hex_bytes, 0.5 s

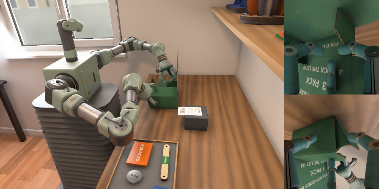R 17 546 1020, 40 70 59, -44 -42 80, 74, tips 0 -43 145, 38 21 145, -42 25 146. L 158 536 1205, 31 81 -50, 35 40 85, 32, tips 0 24 133, 21 -12 133, -20 -12 133. Base. Camera 622, -3 46 89, 100 7 0

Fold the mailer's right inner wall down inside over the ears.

76B8238B9AD19F88279F58008457F57B07CE7D08637C67F9800800800800800800BEE800800800800800800800800800800800800
